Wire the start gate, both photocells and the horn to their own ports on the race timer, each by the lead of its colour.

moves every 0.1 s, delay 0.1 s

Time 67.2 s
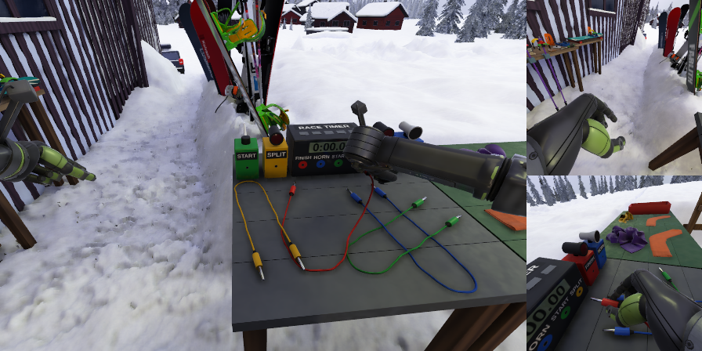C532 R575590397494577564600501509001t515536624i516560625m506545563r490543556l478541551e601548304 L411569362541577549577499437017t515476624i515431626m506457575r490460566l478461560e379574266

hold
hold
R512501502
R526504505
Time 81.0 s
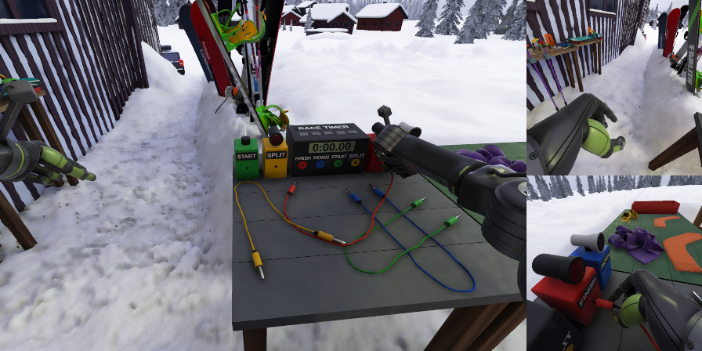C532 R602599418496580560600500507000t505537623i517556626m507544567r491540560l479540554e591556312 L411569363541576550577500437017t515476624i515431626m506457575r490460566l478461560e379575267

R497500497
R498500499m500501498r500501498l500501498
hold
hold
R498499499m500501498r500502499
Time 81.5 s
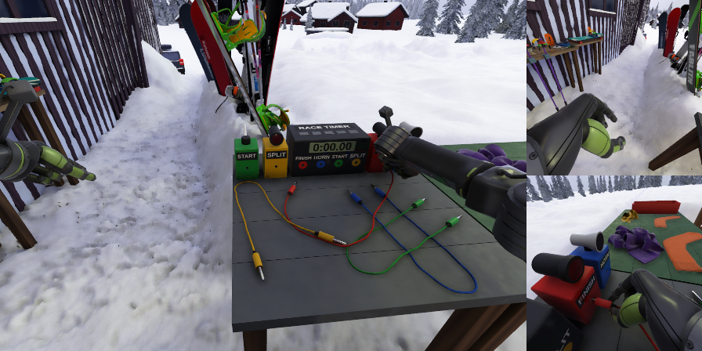C532 R602599416495579561600500508000t508537623i517557626m507545564r490541557l478541551e594556309 L411569362541577549577500437017t515476624i515431626m506457575r490460566l478461560e379574267

R499499498
R499499497
hold
hold
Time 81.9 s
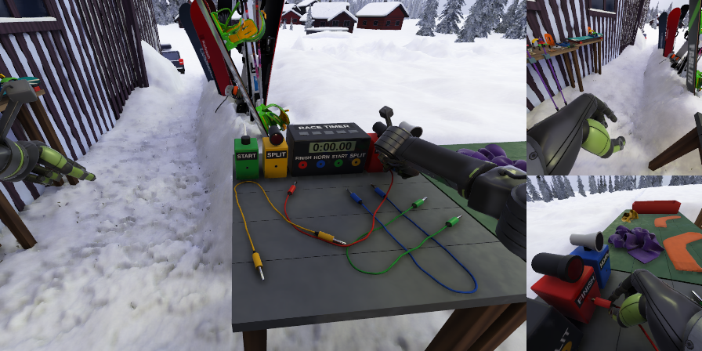C532 R602599416495579561600500508000t510537624i518557626m507545562r490542556l478542551e594556309 L411569362541577549577500437017t515476624i515431626m506457575r490460566l478461560e379574266

Rt507516495r500501500
Rt506510497i500488495m500499503r500500502l500499501
Rt506500499i499500498m500499506r500498506l500499503
Rt505492500i498508499m500499510r500498505l501497506
Rt505491501i499509500m500499505r500499507l501498507
Rt503491501i499509500m499500502
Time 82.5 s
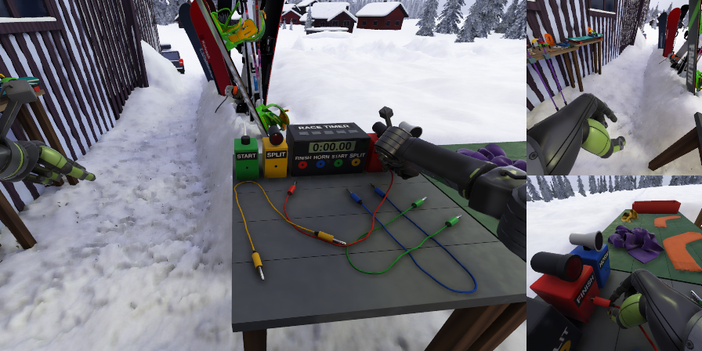C532 R601599415495579561600500508002t513534623i516559625m507544568r490541561l478540554e595556309 L411569362541577550577500437017t515476624i515431626m506457575r490460566l478461560e379574266

Rt501496501i500503500m499500502r500500504
Rt500499500
Ri500499500
Rt499501500m500500502
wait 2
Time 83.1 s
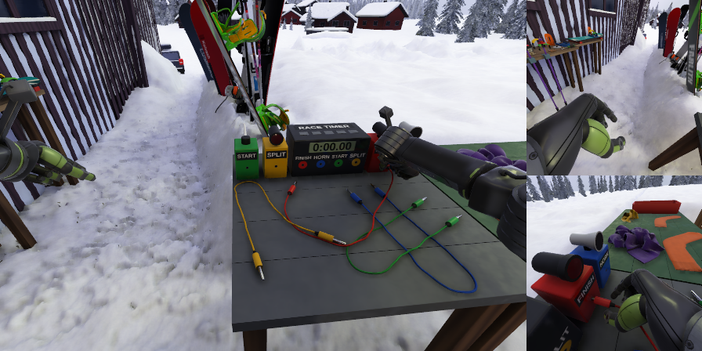C532 R601599415495579561600500508012t515527625i516566625m506544574r490541566l479539559e595556309 L411569362541577549577500437017t515476624i515431626m506457575r490460566l478461560e379574266

R501499496
R501499493t500506500i500496500
hold
Ri500495500
R499499500t500505500i500495500
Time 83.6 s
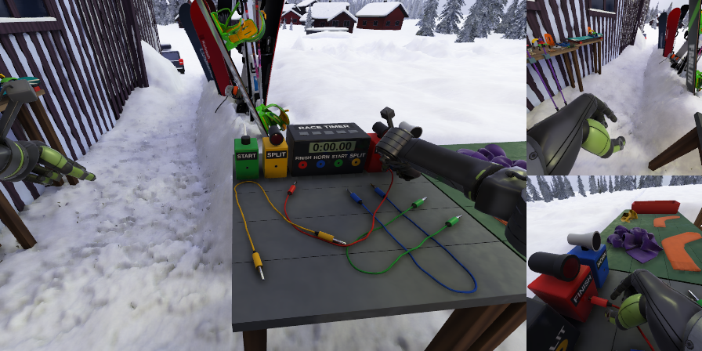C532 R602599414495579561600500508007t515531625i516564625m506544574r490541566l479539559e597555308 L411569362541577550577500437017t515476624i515431626m506457575r490460566l478461560e379574267

Rt500505500i500495500
Rt500505500i500495500
Rt500505500i501495500
R500499500t500500499i501495500
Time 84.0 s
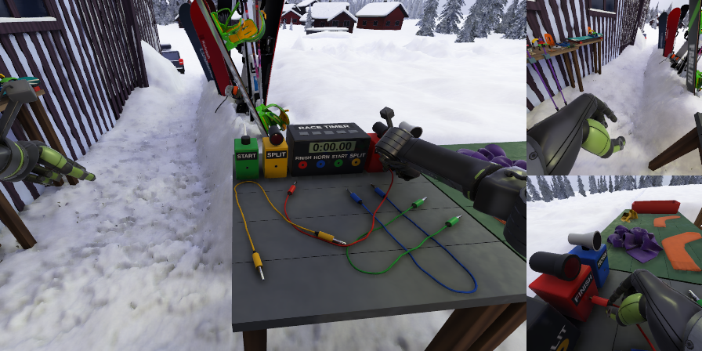C532 R601599414495579561600500508000t515536625i516558626m506544574r490541566l479539559e596555308 L411569362541577549577500437017t515476624i515431626m506457575r490460566l478461560e379574266

R500499502t501504499i501496499
R500499504t502512496i502490496m500500498r500500498l500501499
R499499506t503521492i503483492m500500497r500500497l501500497
R498499508t503525490i504478490m500500497
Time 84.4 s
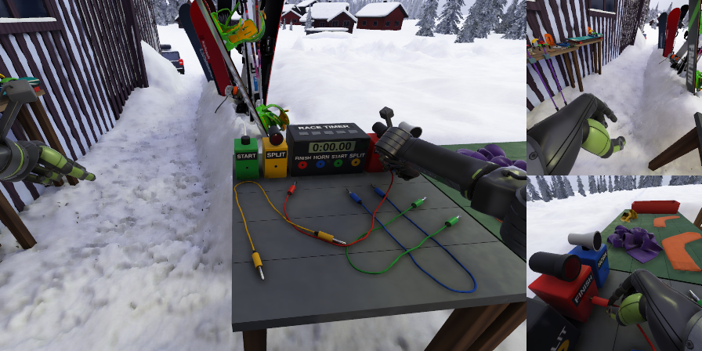C532 R602599415495579561600500508000t514537625i516556626m506544574r490541566l479539559e595556309 L411569362541577550577500437017t515476624i515431626m506457575r490460566l478461560e379574267

R498499509m500500497r500500497l501500497
R497498511m500500497r500500497
R497498512m500500497l500500498
Rm500500497r500500497l500500498
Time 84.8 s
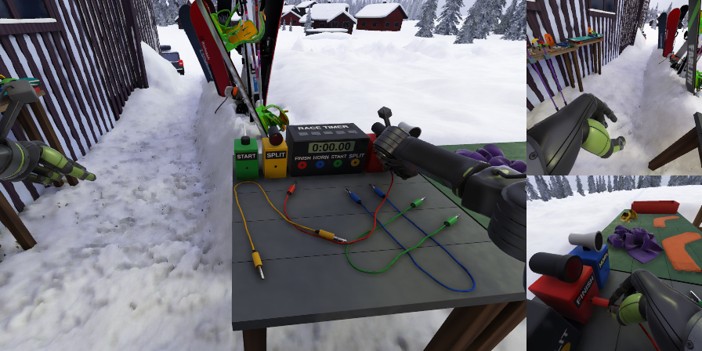C532 R602599417496580560600500508000t513538624i516554625m506544570r490540562l479539556e592556311 L411569363541576550577500437017t515476624i515431626m506457575r490460566l478461560e379575268

R498499506
R499499500m500500497r500501497l500501498
R499498496
R499498496m500500497r499501498l500501498
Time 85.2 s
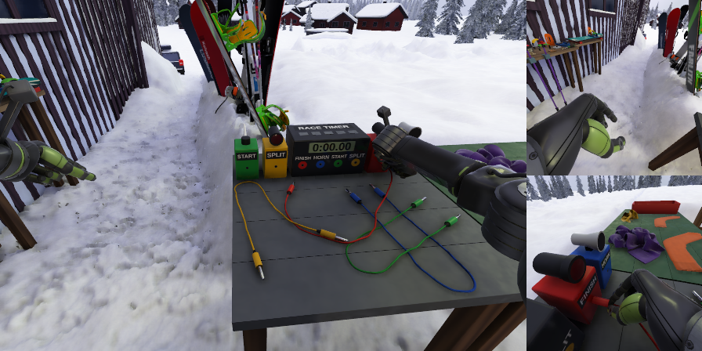C532 R601599417495580560600500508000t513539624i516555625m506544567r491541559l479539553e592556311 L411569363541576550577500437017t515476624i515431626m506457575r490460566l478461560e379575267

hold
Rt503516494i503485494m500501498r499501498l500501499
Rt502510497i502490497m500501498
Rt502513495i502488495r500501499l500501499
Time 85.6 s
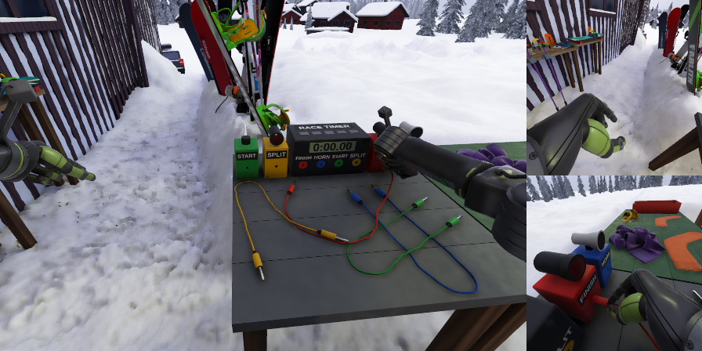C532 R601599416495579561600500508000t514539624i516555625m506544564r490542557l479541551e594556309 L411569362541577549577500437017t515476624i515431626m506457575r490460566l478461560e379574266

R501498498t501511496i501489496r500501499
Rr500501500
Rt501505498i501495498m500500502r500500502l500499501
Rt500494500i499506500m500499506r500498506l501499503
Rt500486500i499513500m500497508r500498508l501498507
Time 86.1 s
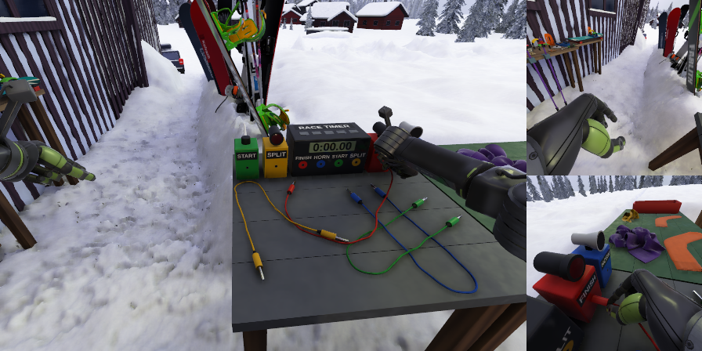C532 R601599416495579561600500509000t515538624i516556625m506545563r490543556l478541551e594556309 L411569362541577549577500437017t515476624i515431626m506457575r490460566l478461560e379574266

R500498498t500485500i499515500m500499508r500499507l501499505
R500496498t500490500i499510500m500500505l500499503
R500492496m500500502r500500502l500500502
R498485490500499500500m500500502
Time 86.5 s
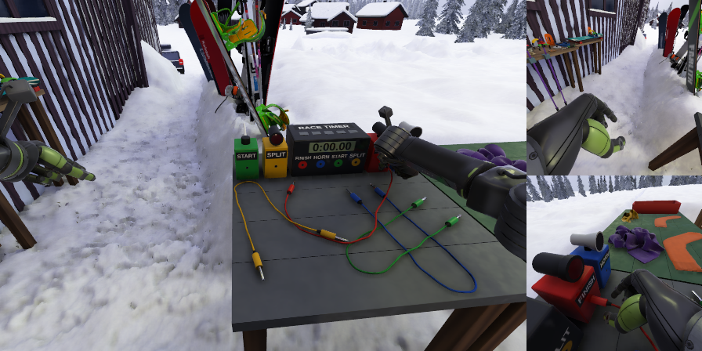C532 R601599416495579561600500508017t515524624i515570625m506543572r490541565l479539557e594555309 L411569362541577550577500437017t515476624i515431626m506457575r490460566l478461560e379574266

R495480482501498500500l500500502
R486478472501496500500r500500501
R476482464501494500500
R469489462501493500500
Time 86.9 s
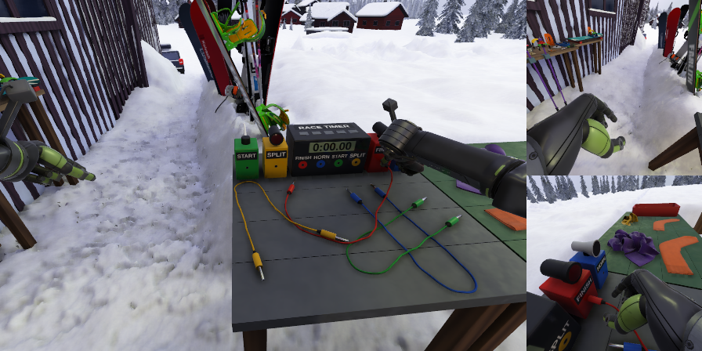C532 R598591409493579561599500511018t515523624i515570625m506543574r490541566l478539559e602551304 L411569362541577549577500436017t515476624i515431626m506457575r490460566l478461560e379574266

R465497462501494501500
R463505465501494501500
R463511468501493500500
R467518475500493500500
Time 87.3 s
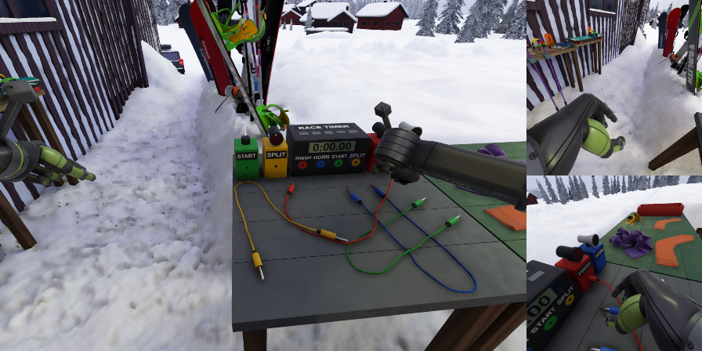C532 R583590393487577562598500521019t515523624i515570625m506543574r490541566l478539559e611550297 L411569362541577549577500437017t515476624i515431626m506457575r490460566l478461560e379574267

R473521482500494501500
R482521492501496501500e497504503
R490516499e496503504
R496508500500499500500
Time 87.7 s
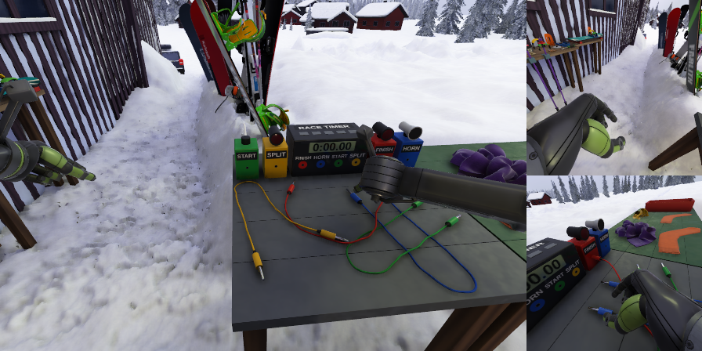C532 R571598386481576562596500529019t515523624i515570625m506543574r490541566l478539559e611552297 L411569362541577550577500437017t515476624i515431626m506457575r490460566l478461560e379574267

hold
R501500499
hold
hold
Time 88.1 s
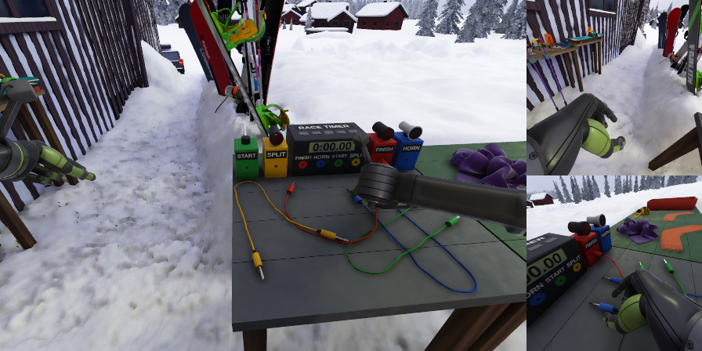C532 R570601386481576562596500530019t515523624i515570625m506543574r490541566l478539559e610553297 L411569362541577550577500437017t515476624i515431626m506457575r490460566l478461560e379574267

hold
R500500500t500503500i500498500
R500501502500499500500t500510498i501491498m500500499r500500498l501500499
R500503503t500503500i500497500m499500500r500499500l501500500
R500504502t501510498i502490498m500500498r500500498l501500499
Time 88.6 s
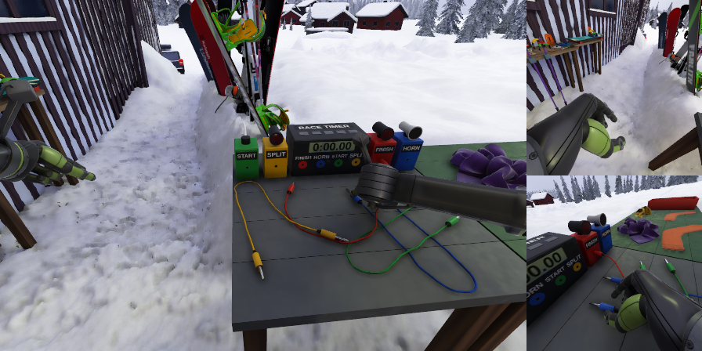C532 R570601387480576561595500530011t515529624i516566624m506543573r490541565l479539559e610553297 L411569362541577549577500437017t515476624i515431626m506457575r490460566l478461560e379574267

R499503502t500501500i500499500m500500501r500500501l500500501
R500503503500499500500t501509498i501491498m500500499r500500498l500500499
R500504503t499495501i498505501m500500502r500500501l500500501
R501504501
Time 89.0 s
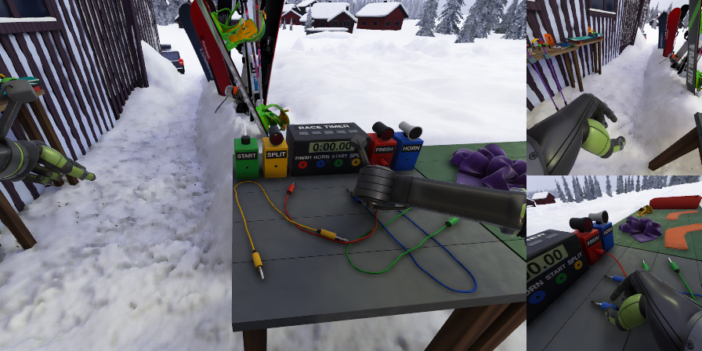C532 R570603388480577561595500531002t516534623i516560624m506543573r490540565l479539558e610554298 L411569362541577549577500437017t515476624i515431626m506457575r490460566l478461560e379574267

R500504500i499506502
R500504500t500497501
R500505501500499500500
R501504501
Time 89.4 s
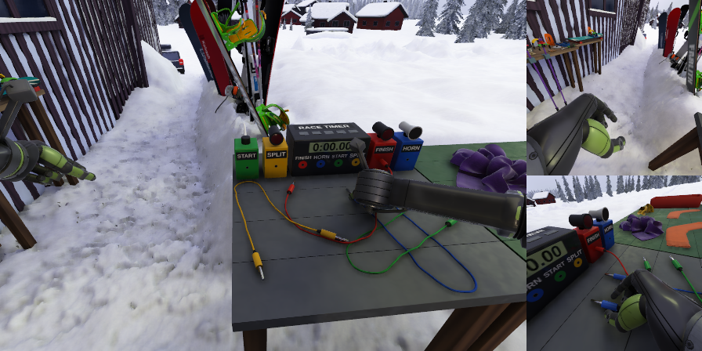C532 R570606389480577561595500532012t515528624i515566626m506543575r490540566l479539559e609555299 L411569362541577549577500437017t515476624i515431626m506457575r490460566l478461560e379574267

R501504501
R500505500
R500504499
R500502499
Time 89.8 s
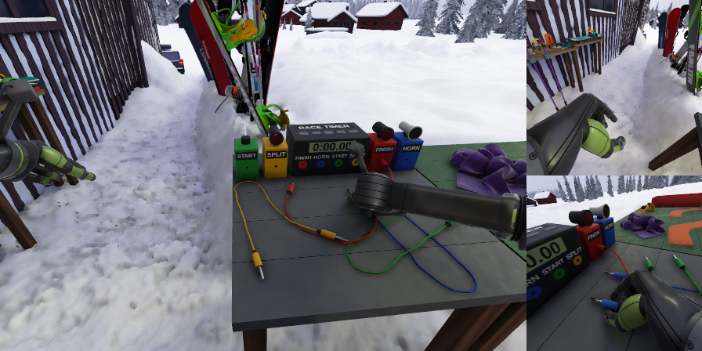C532 R570608389479577561595500532012t515527625i515566626m506543575r490540566l479539559e609556299 L411569362541577550577500437017t515476624i515431626m506457575r490460566l478461560e379574267

R500502499
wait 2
R500504499
R500505499t500506500i500494500
hold
Rt499506500i500493500
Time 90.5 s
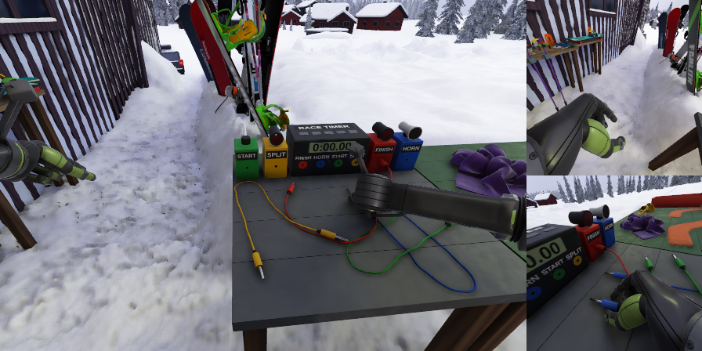C532 R570608390480576561595500532009t516530625i516565626m506543575r490540566l479539559e609557299 L411569363541577550577500437017t515476624i515431626m506457575r490460566l478461560e379574267

Rt499505500i500492499
Rt499505500i500491499
Rt499503500
Rt500512496i502485495m500500498r500500499l500500499
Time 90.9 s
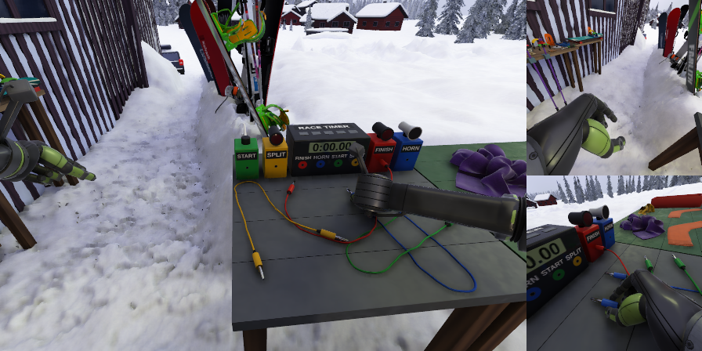C532 R571608390480576562595499532003t515534625i516561627m506543575r490540566l479539559e609557299 L411569363541577550577500437017t515476624i515431626m506457575r490460566l478461560e379574267

Rt502523491i505474490m500500497r500500497l500500497
Rt503531486i506467484m500500497l501500497
R499501499m500500497r500500497
R498496499i506469485m500500497r500500497l501501498
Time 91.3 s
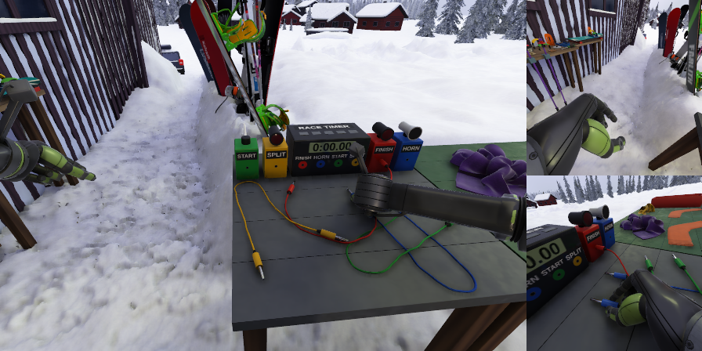C532 R570608390480576561595500532001t516535625i516558626m506543572r490540563l479539557e609557299 L411569363541577550577500437017t515476624i515431626m506457575r490460566l478461560e379574267

R494488500499502500500m500500497l500500498
R488480503500505500500t503527489i505472487m500500497r500500497l500500498
R477477509500507500500t502519493i503480492m500500497r500500497l500500498
R468480514500509500500t502515495i502483494m500500497l500501498
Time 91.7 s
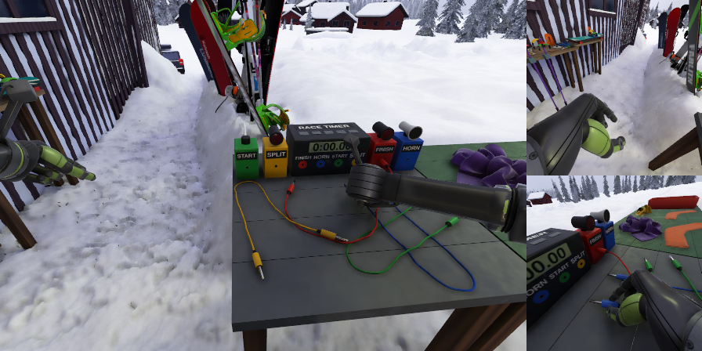C532 R567603391482577562596500527001t514535625i516558626m506544568r490540560l479539554e606555301 L411569362541577549577500437017t515476624i515431626m506457575r490460566l478461560e379574267

R466487516500510500500i503483494m500500497r500501497l500501498
R471494516500509500500m500500497l500501498
R481499513500506500500
R490501510500504500500
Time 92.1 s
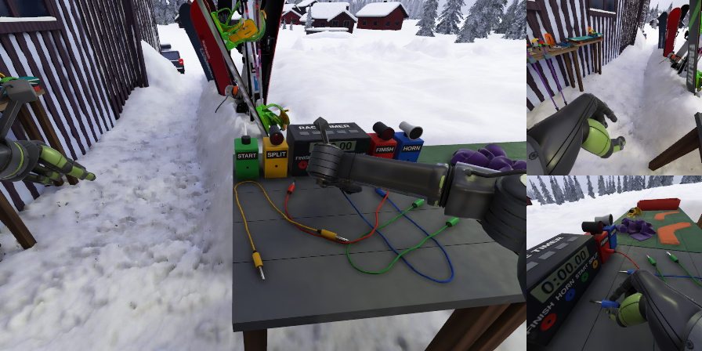C532 R554598398491577563599500515001t514535625i516559626m506544564r490541557l478541552e590553311 L411569362541577549577499437017t515476624i515431626m506457575r490460566l478461560e380574267

R496501506m500501498r499501499l500501499
R499501503500501500500
hold
Rr500502499
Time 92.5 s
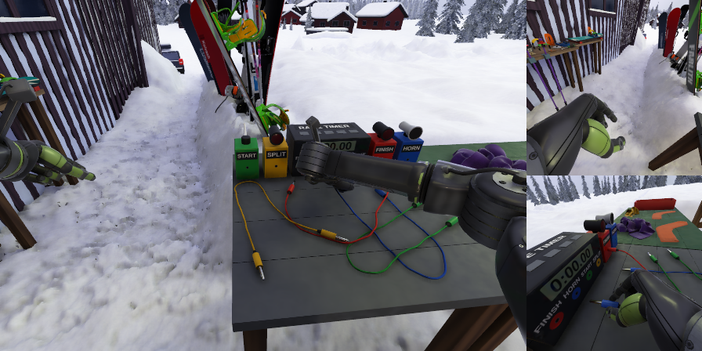C532 R552599401493577563599500511002t514535625i516559626m507545563r490542556l478542551e584554314 L411569362541577550577500437017t515476624i515431626m506457575r490460566l478461560e379574267

hold
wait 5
R500498506499503500500
R499497513499506500500
R498497516499507500500
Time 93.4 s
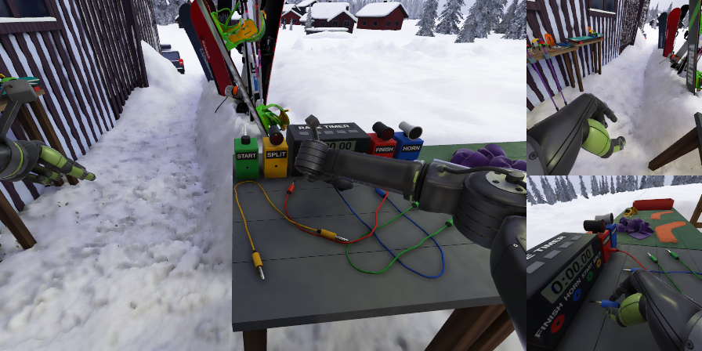C532 R552599403495578563600500509002t514535625i516559626m507545562r490543555l478542550e582554314 L411569362541577550577500437017t515476624i515431626m506457575r490460566l478461560e379574267

R499497515499506500500
R499497511499504500500
R500498506
hold
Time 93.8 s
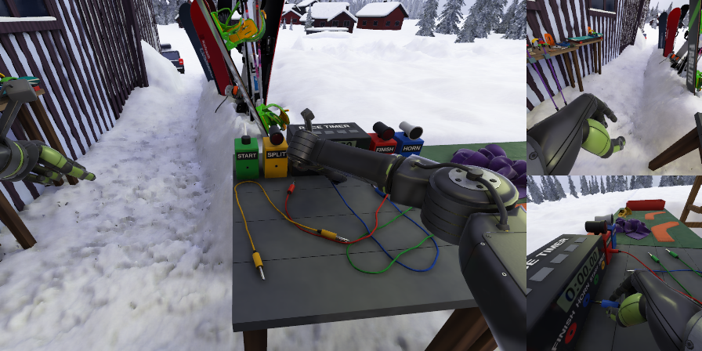C532 R552598409500579562600500501002t514535625i516559626m507545562r490543555l478542550e572554317 L411569362541577549577499437017t515476624i515431626m506457575r490460566l478461560e379574266

R501499500
hold
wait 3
R500499500
R500498501
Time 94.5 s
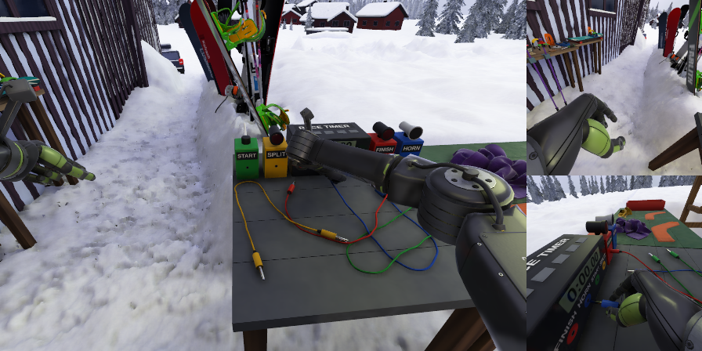C532 R552598409500578562600500501002t514535625i516559626m507545562r490543555l478542550e571555317 L411569362541577549577499437017t515476624i515431626m506457575r490460566l478461560e379574266

R500499502
hold
R501499501
R501498502
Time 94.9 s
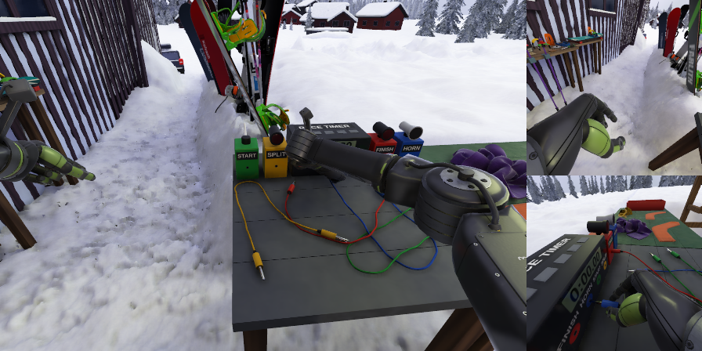C532 R551598410500578562600500501002t514535625i516559626m507545562r490543555l478542550e570555318 L411569362541577549577499437017t515476624i515431626m506457575r490460566l478461560e379574266

R500499502
R500499502
R500499503
R500499503
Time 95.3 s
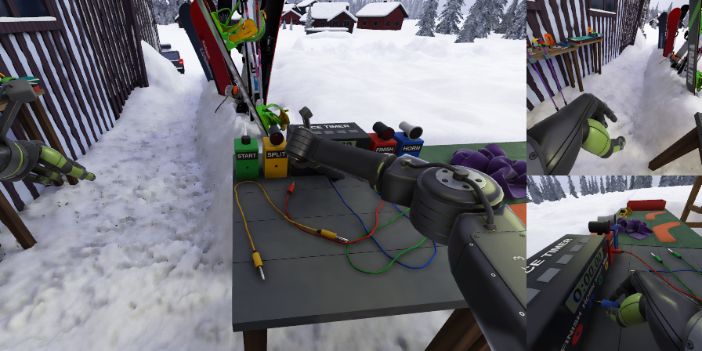C532 R551598412500578562600500501002t514535625i516559626m507545562r490543555l478542550e568555318 L411569362541577550577499437017t515476624i515431626m506457575r490460566l478461560e379574266

R501499502
R501499502
R501499502
R501499499t504517494i503481493
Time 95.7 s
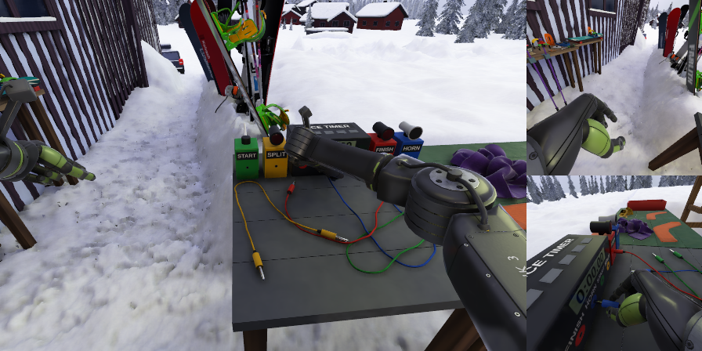C532 R551598413500579562600500501001t514535625i516559626m507545562r490543555l478542550e567555318 L411569362541577550577500437017t515476624i515431626m506457575r490460566l478461560e379574267

Rt505520493i504479492
Rt504520493
hold
Ri498478491
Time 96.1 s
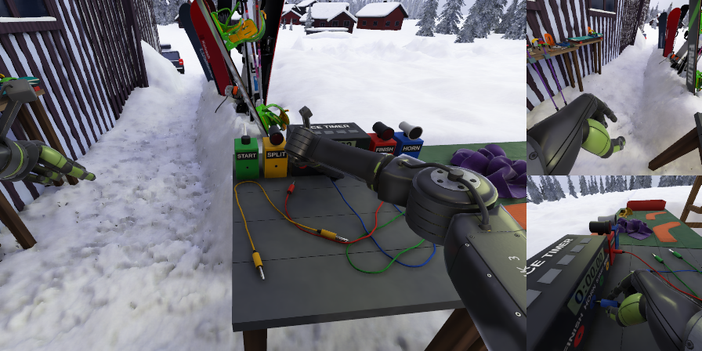C532 R551598412500579562600499501001t516535625i522558627m507545562r490543555l478542550e567555318 L411569362541577550577500437017t515476624i515431626m506457575r490460566l478461560e379574267

hold
Rt504521492i500478490
R501499499t505518494i503481493
Rt505515495i503484494
